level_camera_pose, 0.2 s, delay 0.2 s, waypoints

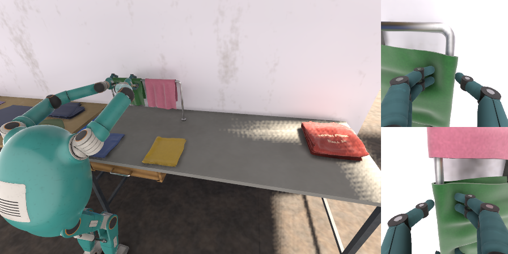R -465 547 1516, 25 14 96, -3 99 -13, 39, tips 0 -28 145, 12 27 146, -12 28 147. L -628 549 1563, 22 14 96, 4 -99 13, 38, tips 0 29 145, 12 -27 146, -12 -27 146. Base. Camera 1683, -3 55 83, 100 6 0
R384637629525514596497599487039t500500500i500500500m500500500 L343637641522514596504401513038t500500500i500500500m500500500 B500500500

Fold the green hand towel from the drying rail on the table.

R383637627525514596497599487038 L342637639522515596504401514037i500500499m500500499
